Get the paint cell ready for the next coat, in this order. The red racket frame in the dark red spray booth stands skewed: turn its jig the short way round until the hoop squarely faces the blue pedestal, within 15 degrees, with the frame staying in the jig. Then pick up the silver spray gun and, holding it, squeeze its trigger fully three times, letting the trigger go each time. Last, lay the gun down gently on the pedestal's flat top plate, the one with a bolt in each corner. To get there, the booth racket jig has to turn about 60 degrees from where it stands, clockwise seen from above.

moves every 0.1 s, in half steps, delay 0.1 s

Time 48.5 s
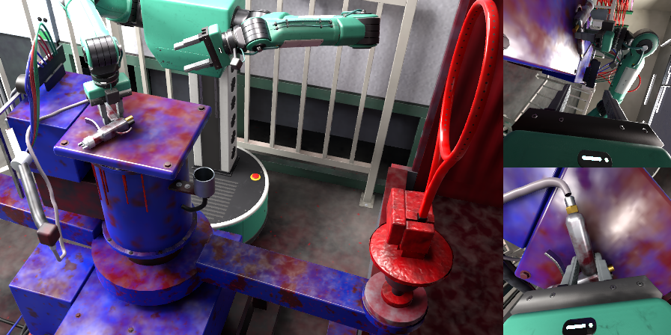C543 R411741557499600500586500550031e377691644 L455709590405531493469405498064e588710636

R501498504500502500500
R501498504
hold
hold
R501498504
R501498504500504500515
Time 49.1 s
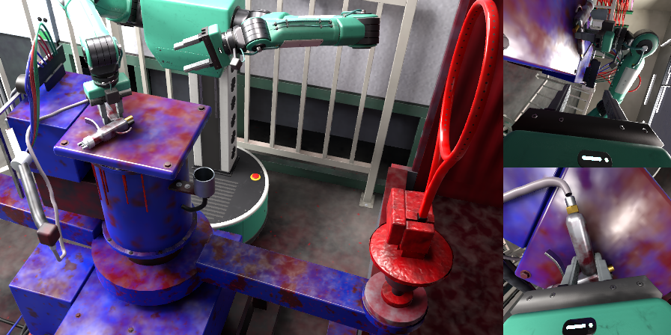C543 R411741557500600500586500551030e377691644 L454709590405531493469405498064e588710636

hold
R501498504500504500500
hold
R498494504
R498470504
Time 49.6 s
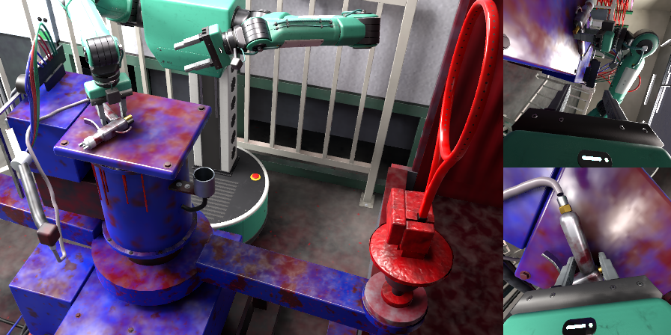C543 R411741557500600500587500549045e377691644 L455709590405531493469405498064e588710636

R499442506
R501418509
R503410515
R503416519
R503428522
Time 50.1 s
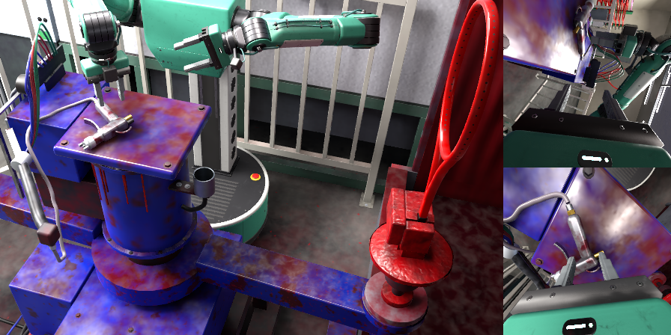C543 R412721559500600500587500549045e384687646 L455709590405531493469405498064e588710636

R502442521
R501456519
R501474512
hold
R498500504
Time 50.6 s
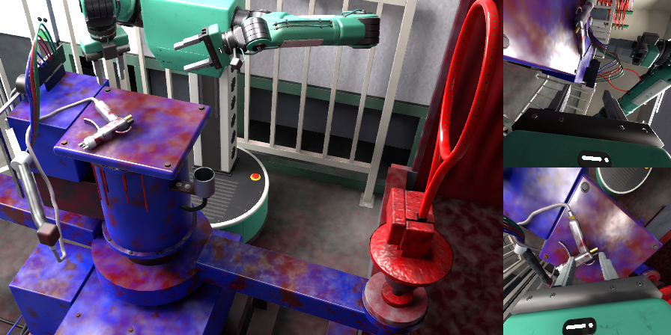C543 R413711562500600500587500549045e388685647 L455709590405531493469405498064e588710636

hold
hold
hold
hold
hold
